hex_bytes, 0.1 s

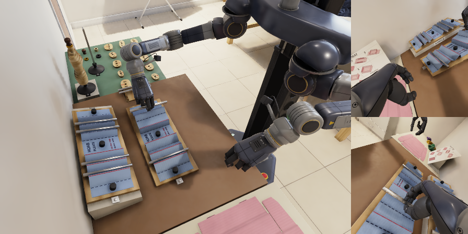R -124 693 695, 0 100 0, 40 0 -92, 7, tips 15 35 124, 24 57 125, 7 57 126, -10 42 56, -22 42 51. L 189 621 378, -14 98 12, 92 8 39, 27, tips 15 -26 124, 23 -68 125, 7 -68 125, -10 -40 66, -21 -39 60. Base. Camera 790, -1 74 67, 100 1 0

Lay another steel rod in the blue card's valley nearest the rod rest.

7FB7D480C800800800FFF800800800800800800800800800800800800800800800800800800800800800B7C800800800800800800800800800800800800800800800800800800
